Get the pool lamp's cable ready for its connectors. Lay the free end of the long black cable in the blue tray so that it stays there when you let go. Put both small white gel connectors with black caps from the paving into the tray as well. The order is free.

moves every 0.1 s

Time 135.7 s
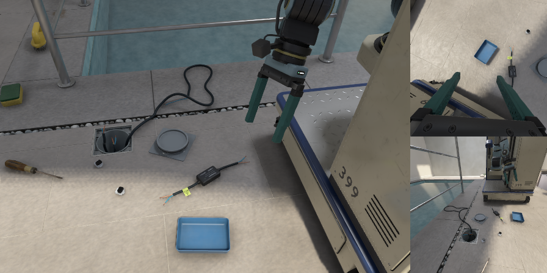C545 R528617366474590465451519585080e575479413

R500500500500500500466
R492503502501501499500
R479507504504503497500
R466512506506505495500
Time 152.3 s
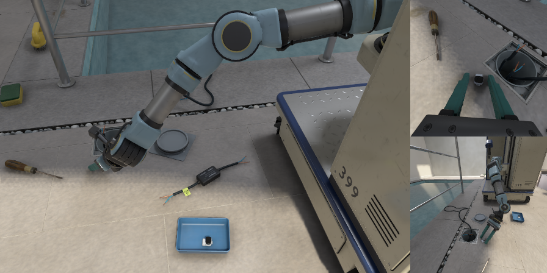C545 R416689406443570542560500580040e515587409

hold
hold
hold
hold
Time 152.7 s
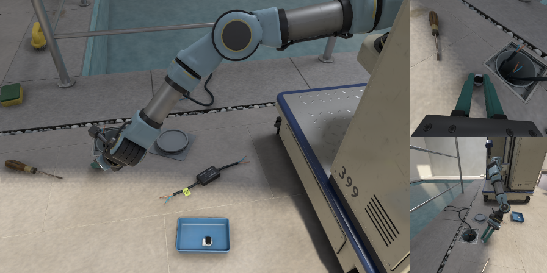C545 R416689406443570542560500580019e515586409

R500499500500500500493
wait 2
R500498500
R500490500
R501480500
R501467500
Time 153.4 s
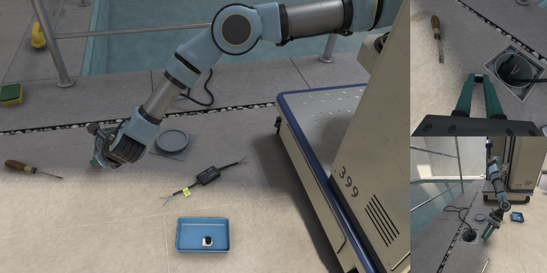C545 R416685406443570542560500580019e514582410

R500461501
R500473501
R501491500
hold
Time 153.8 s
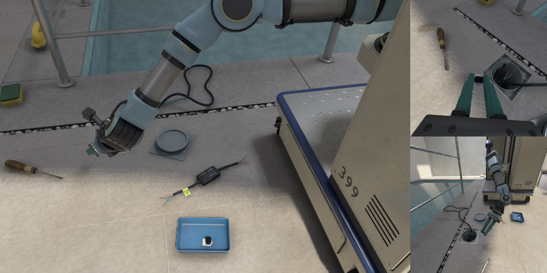C545 R417674406443571542560500580019e514571412

hold
R511496492500498500500e500491504
R523494483500495500500
R532493476500493500500
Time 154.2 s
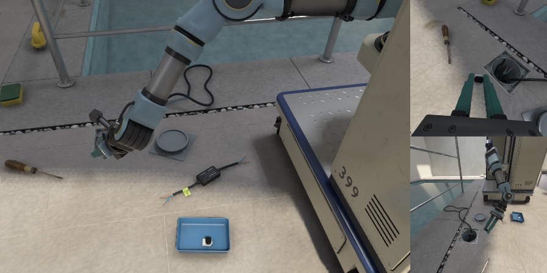C545 R423673401441570540556500583019e514566413

R539495472500493499500
R541496471500492499500e503477498
R542498471500492499500
R542499470500492499500
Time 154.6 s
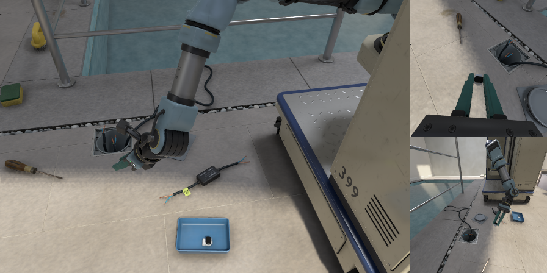C545 R442671388437571532545500589019e515555411

R542499469500492499500
R542500470499492498500
R541500471500492499500e502493491
R542500470500492499500e502495490
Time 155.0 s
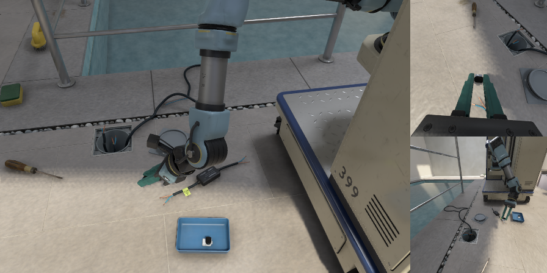C545 R460672374435572524534500594019e517550406

R542500470500492499500e502496487
R542499470500492499500
R542500470500492499500
R541500470500492499500
